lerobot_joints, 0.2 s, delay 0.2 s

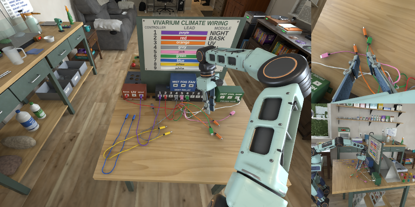R joints 34 61 55 72 -55 91 164, 555 -123 102, -29 -22 -93, -62 79 1, 24. Torso joints 379. Base. Camera 2 138 669, 72 3 -70, 4 -100 0
{"j1.pos": 34.3, "j2.pos": 61.4, "j3.pos": 55.0, "j4.pos": 72.3, "j5.pos": -55.4, "j6.pos": 91.4, "j7.pos": 164.2, "grip.pos": 17, "t1.pos": 379.0, "forward.pos": 0.0, "left.pos": 0.0, "turn_left.pos": 0.0}

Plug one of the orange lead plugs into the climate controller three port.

{"j1.pos": 38.1, "j2.pos": 62.5, "j3.pos": 52.7, "j4.pos": 70.4, "j5.pos": -54.1, "j6.pos": 91.1, "j7.pos": 165.6, "grip.pos": 17, "t1.pos": 378.9, "forward.pos": 0.0, "left.pos": 0.0, "turn_left.pos": 0.0}
